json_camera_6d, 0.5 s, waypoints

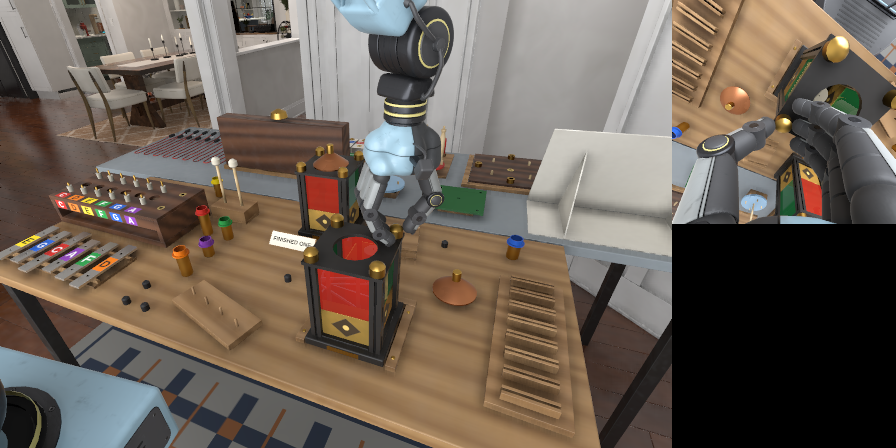R 103 -2 617, 2 85 53, -99 8 -8, 22, tips 0 -24 176, 30 19 178, 0 21 178, -30 20 178. Base. Camera 541, -4 -85 -53
{"arm": {"position": [0.103, -0.002, 0.617], "rotation": [0.110, 0.528, -0.842, -0.994, 0.080, -0.080], "gripper": 0.022, "thumb": [0.000, -0.024, 0.176], "index": [0.030, 0.019, 0.178], "middle": [0.000, 0.021, 0.178], "ring": [-0.030, 0.020, 0.178]}, "base": [0.000, 0.000, 0.000]}

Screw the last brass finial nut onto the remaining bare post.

{"arm": {"position": [0.104, -0.001, 0.618], "rotation": [0.040, 0.534, -0.844, -0.999, 0.044, -0.020], "gripper": 0.002, "thumb": [0.000, 0.001, 0.165], "index": [0.030, 0.006, 0.172], "middle": [0.000, 0.004, 0.172], "ring": [-0.030, 0.006, 0.174]}, "base": [0.000, 0.000, 0.000]}
